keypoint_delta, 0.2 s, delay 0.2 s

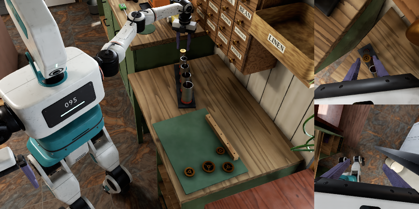R -426 732 354, 0 100 0, -84 0 -54, 128. L 135 960 1384, 0 100 1, 94 0 -34, 49. Base. Camera 1128, -1 72 69, 100 2 0

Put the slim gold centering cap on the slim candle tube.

R500500500 L512479446505500495497500506 B500500500
